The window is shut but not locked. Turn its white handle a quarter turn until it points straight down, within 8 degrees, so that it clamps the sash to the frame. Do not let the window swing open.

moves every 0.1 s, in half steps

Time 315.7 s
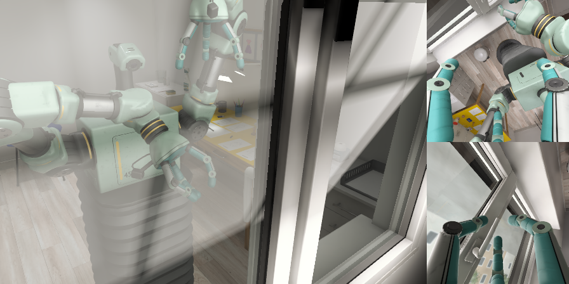C523 R494590404562568461547508588042t500471647i525514646m475515646e406536382 L499527451500600500419500442142t500582647i571459647m429459647e513506508

done
